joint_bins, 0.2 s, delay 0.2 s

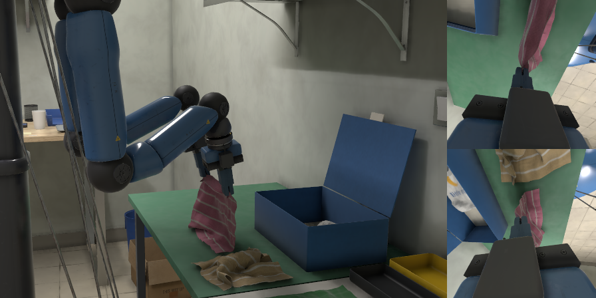R joints -25 -2 119 1 -103 116, 422 -50 972, 21 12 -97, -98 3 -21, 2. L joints -5 -6 123 6 -105 -82, 423 163 972, 20 -12 -97, -98 -3 -20, 2. Torso joints 777. Base. Camera -41 -1387 1334, 31 93 -18, 95 -32 0

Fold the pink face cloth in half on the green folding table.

131 136 111 128 132 124 0 128 137 111 127 131 126 0 128 128 128 128
